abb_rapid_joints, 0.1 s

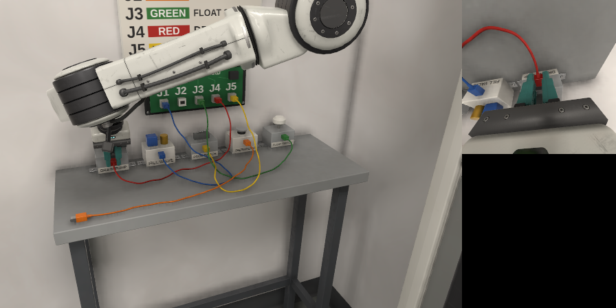R joints -75 70 100 74 -72 -56 -3, 847 281 900, 34 0 -94, 1 100 1, 17. Torso joints 532. Base. Camera -176 353 1371, 84 -36 -42, -38 -92 2
MoveAbsJ [-74.9,70.5,99.7,74.2,-72.1,-55.9,-2.6], vmax, fine, tool0;
g_MoveTo 16.9;
Set_torso [532.2];
Set_base [0.0,0.0,0.0];

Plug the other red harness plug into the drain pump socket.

MoveAbsJ [-75.3,70.3,99.8,74.6,-71.8,-55.6,-2.7], vmax, fine, tool0;
g_MoveTo 0.0;
Set_base [0.2,0.0,0.0];
